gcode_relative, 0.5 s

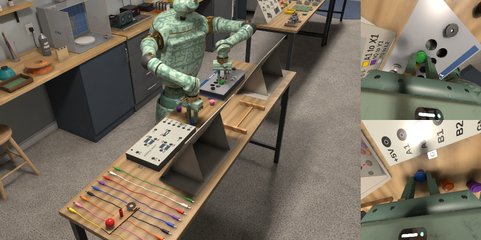R 650 -345 41, 1 0 -100, -96 -27 0, 30. L 479 18 85, -1 0 -100, -71 -71 1, 23. Base. Camera 1825 -1229 1035, -68 47 -56, 59 80 -5

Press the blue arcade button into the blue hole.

T1 G91 G1 X-0.4 Y0.2 Z-3.6
T2 G91 G1 X0.2 Y0.1 Z-13.5 A0.0 B0.0 C0.0 S0.3
